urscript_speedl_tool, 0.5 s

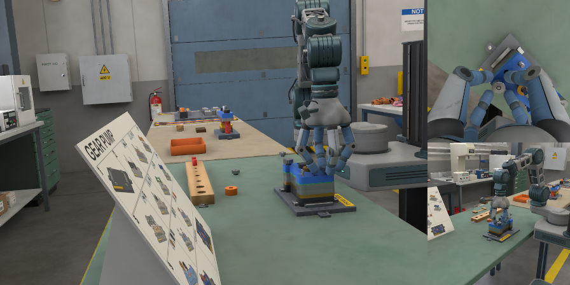R 249 225 968, 0 100 0, -6 0 100, 35, tips 0 -27 157, 27 0 157, 0 27 157, -27 0 157. Base. Camera 1177, -1 16 99, 100 6 0

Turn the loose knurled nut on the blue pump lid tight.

speedl(in_tool([0.001, 0.000, -0.011, 0.00, -0.01, -1.76]), a=5)
rq_move(198)
set_thumb([0.000, 0.000, 0.000])
set_index([0.000, 0.000, 0.000])
set_middle([0.000, 0.000, 0.000])
set_ring([0.000, 0.000, 0.000])
set_base([0.000, 0.000, 0.000])
